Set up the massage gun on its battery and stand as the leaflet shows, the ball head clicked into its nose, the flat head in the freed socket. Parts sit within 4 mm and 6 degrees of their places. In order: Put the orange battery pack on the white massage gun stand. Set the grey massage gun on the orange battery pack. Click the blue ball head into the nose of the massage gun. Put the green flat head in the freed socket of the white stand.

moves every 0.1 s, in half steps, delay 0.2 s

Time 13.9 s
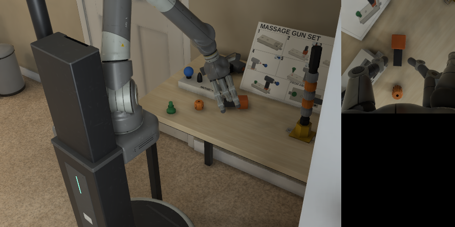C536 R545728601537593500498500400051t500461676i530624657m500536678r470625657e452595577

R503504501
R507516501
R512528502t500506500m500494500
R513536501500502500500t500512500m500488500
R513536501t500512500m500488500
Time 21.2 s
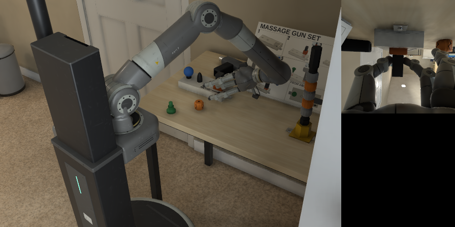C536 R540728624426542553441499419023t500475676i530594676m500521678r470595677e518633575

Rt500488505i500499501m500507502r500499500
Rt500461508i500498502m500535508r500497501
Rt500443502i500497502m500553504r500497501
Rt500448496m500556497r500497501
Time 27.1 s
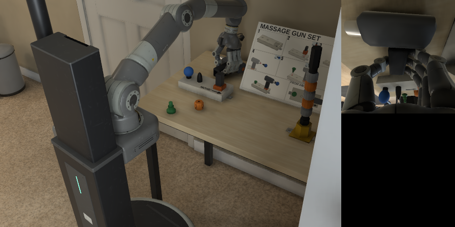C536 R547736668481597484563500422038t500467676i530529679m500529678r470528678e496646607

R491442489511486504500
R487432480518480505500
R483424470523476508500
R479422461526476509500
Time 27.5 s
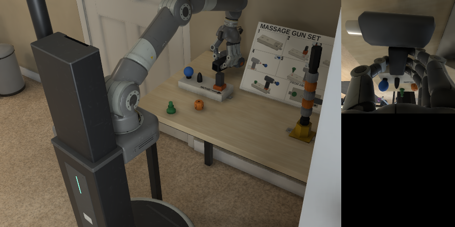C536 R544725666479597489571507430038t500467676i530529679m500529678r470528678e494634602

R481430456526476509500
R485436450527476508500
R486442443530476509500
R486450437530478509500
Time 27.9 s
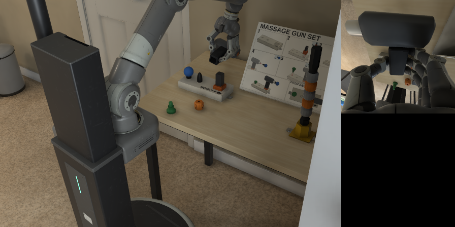C536 R540710657473596504581525447038t500468676i530529679m500529678r470528678e491615587

R487458434530480509500
R489466430532482508500
R494472426534482507500
R495482424534482507500
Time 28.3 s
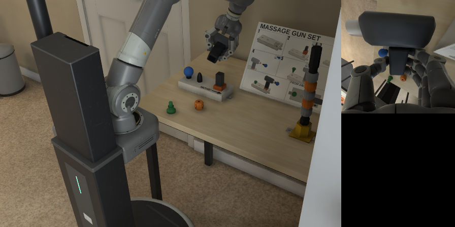C536 R537701643465591521586540469038t500468675i530529679m500529678r470528678e489602570

R495492424534484507500
R498504425535486505500
R500510426537486504500
R502518429536488502500
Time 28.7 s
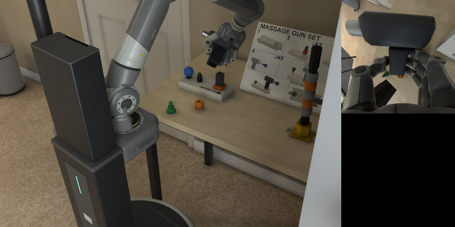C536 R535699626458582539587548491038t500468675i530529679m500529678r470528678e489597555

R503524436536488502500
R501530443535488500500t500527490i500482494m500484495
R503534446536490497500
R501536452538490497500
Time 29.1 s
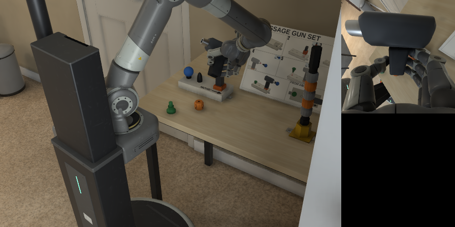C536 R536706611453567557587548515038t500468675i530529679m500529678r470528678e494598546

R502540455537490495500
R504542463536492493500
R503540471536492493500
R500540474535492491500
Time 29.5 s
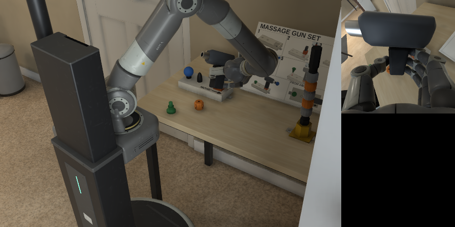C536 R536714603451553569587539531038t500468675i530529679m500529678r470528678e505604537

R502540480536494489500
R500538485536496487500
R501538487533496486500e546554450
R500532491529496487500e539552455
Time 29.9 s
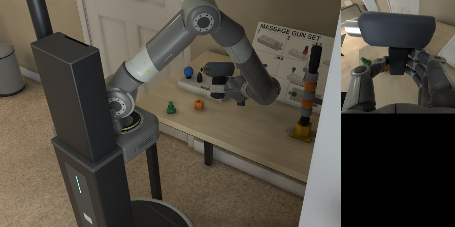C536 R536724599452535580587518545038t500468675i530529679m500529678r470529678e517615528

R500526496523496488500e531546465
R499520498518498490500
R498514496514500492500
R499506498
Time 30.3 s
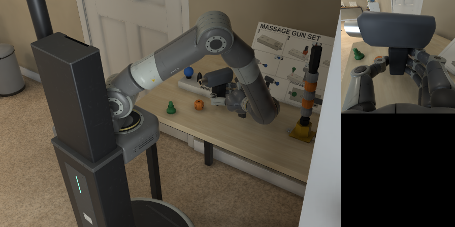C536 R537729598452526584587504549038t500468675i530529679m500529678r470529678e524625519

R500500500502500499500
R498498501
hold
R499500498
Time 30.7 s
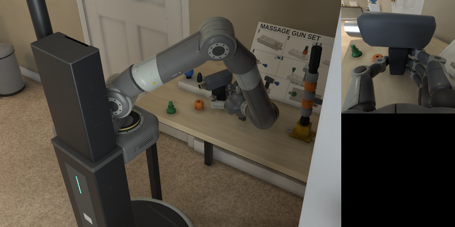C536 R537730598452524585587500549038t500468675i530529679m500529678r470529678e525627518

R500508500503502501500
R502516499504504500500
R501518497
R499516498t500521493i500486495m500488496r500489497
Rt500507498i500495499m500496499r500496499
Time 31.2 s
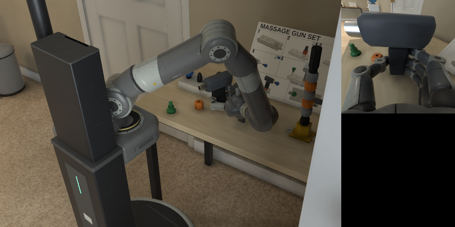C536 R537733598454523586588499548038t500468675i530529679m500529678r470529678e527630517

Rt500499500i500501500m500501500r500501500
Rt500498500i500502500m500502500r500502500
Rt500497500i500503500m500503500r500503500
Rt500497500i500504500m500504500r500504500
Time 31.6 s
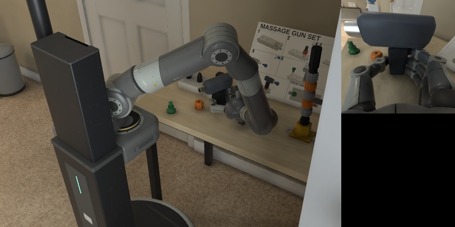C536 R537734597454523586588499547043t500465676i530531679m500531678r470531678e528631517

Rt500495500i500507500m500506500r500506500
Rt500497500i500505499
Rt500499500
R503500492t500494501i500506500m500507500r500507500
R514500477t500493500i500507500m500507500r500507500
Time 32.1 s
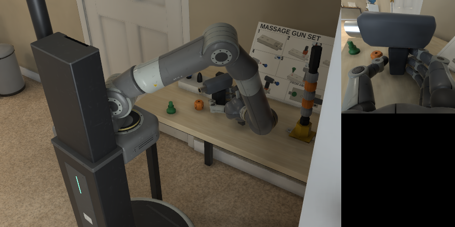C536 R537734597454523586588499547052t500461676i530537678m500536678r470536678e528631517

R523500462t500494500
R525500452
R524496455501500502500
R519492468497502503500
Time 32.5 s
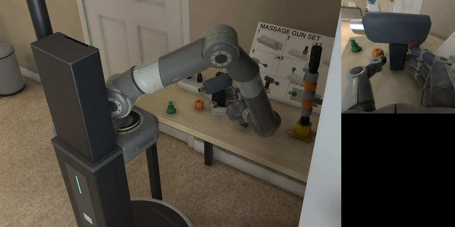C536 R540734591454523586588499547064t500455676i530543678m500543678r470543678e528632513

R514486481492504506500
R510474489485506511500
R510466493480508513500
R509462496476510515500
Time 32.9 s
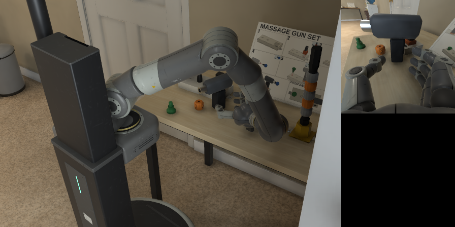C536 R544732585455525586589505545065t500455676i530544678m500543678r470543678e525629512

R510462498472510516500
R508462499470510517500
R505464502470510515500
R504464505469510514500
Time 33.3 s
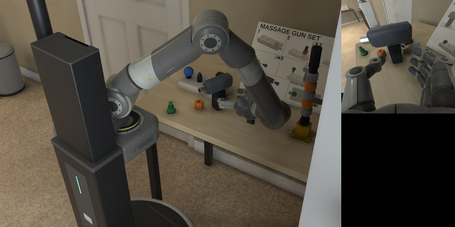C536 R546724584458537583591524535065t500455676i530544678m500543678r470543678e518616520

R505466507469510514500
R503470507469510514500
R501472508468510512500
R500472509467510510500
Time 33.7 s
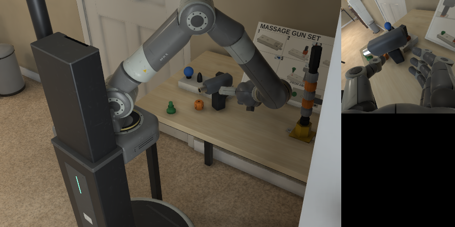C536 R548716584460551576589541520065t500455676i530544678m500543678r470543678e508606529

R498474512467510510500
R498476512467510510500
R499478513466510508500
R497478514466510506500
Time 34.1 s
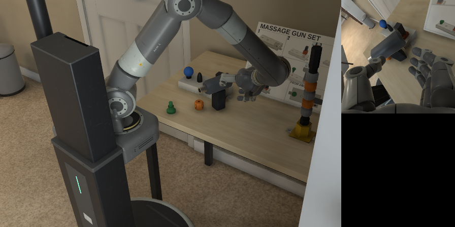C536 R547711586461566564586551501065t500455676i530544678m500543678r470543678e499600536

R497480514466510506500
R497482514466512506500
R496482517467512505500
R495484518467512504500
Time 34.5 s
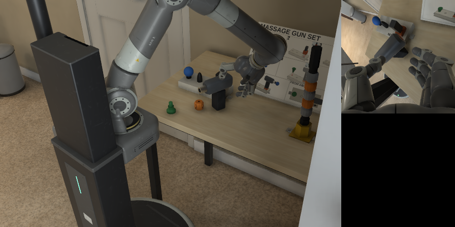C536 R547706589462580546582553477065t500455676i530544678m500543678r470543678e492596543

R493486518467512504500
R493486518467512504500
R493488518467514504500
R493490518466514502500
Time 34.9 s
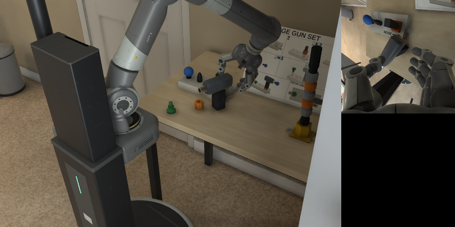C536 R546703592463588531577548458065t500455676i530544678m500543678r470543678e488595549

R493492518466514502500
R493494518468514501500
R492496521468516501500
R491496519470516500500
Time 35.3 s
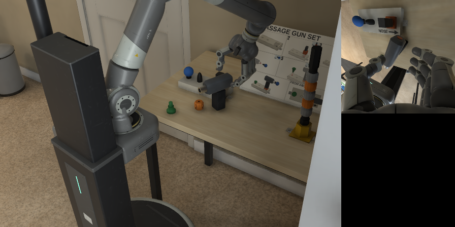C536 R544701596464593511571535439065t500455676i530544678m500543678r470543678e486595556

R491496519469516498500
R491498519469518498500
R489500520471518499500
R492502517473516499500
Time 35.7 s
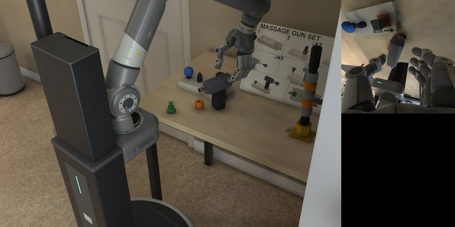C536 R542700600465593493562518423065t500455676i530544678m500543678r470543678e486598563

R495502513480514498500
R494502511487510499500
R496500506491506500500
hold
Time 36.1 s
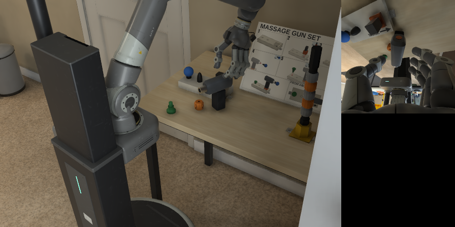C536 R541701603464592481552502414065t500455676i530544678m500543678r470543678e487601569

hold
hold
R497514497
R491526493
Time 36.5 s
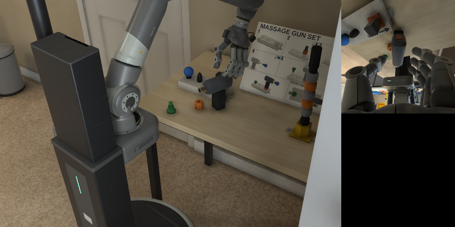C536 R540701603464591479550500413065t500455676i530544678m500543678r470543678e487601570

R486532493
R486534493500500500500t500504500i500496500m500495500r500496500
R485536491t500512500i500488500m500488500r500488500
R486532493t500512500i500488500m500487500r500488500
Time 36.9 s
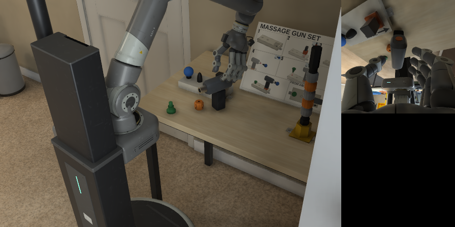C536 R538706602464591479550500413065t500455676i530544678m500543678r470543678e487602570

R489524494t500512500i500488500m500487500r500487500
R491520495t500505500i500495500m500494500r500494500
R495512498t500501500i500495500m500499500r500495500
Rt500510497i500495498m500494498r500495498
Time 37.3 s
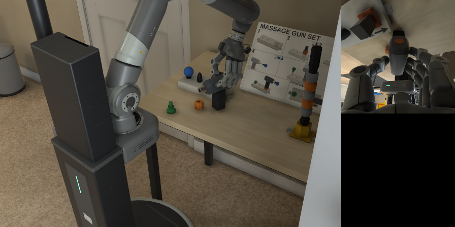C536 R535713600464591479550500413041t500466676i530531678m500530679r470530679e487602571

Rt500521493i500490497m500488496r500489497
Rt500530489i500486496m500483495r500485495
hold
Ri500486496r500485495
Rm500483495
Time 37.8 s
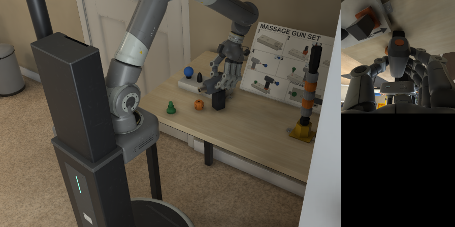C536 R535714600464591479550500413038t500468675i530529678m500529678r470529678e486602571

hold
R500496500
R500480500
R500462500501498502500
R500460500501492502500
R503468501501484502500
R503474501503476501500
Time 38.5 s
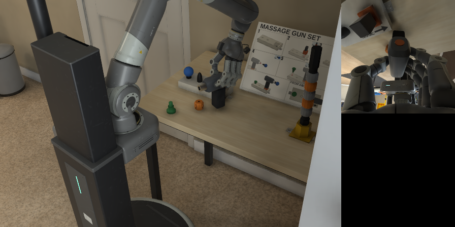C536 R535709600464591479551500414038t500468675i530529678m500529678r470529678e485600569

R501474502503470503500
R499476503502466504500
R500480504502464504500
R502480504503462503500
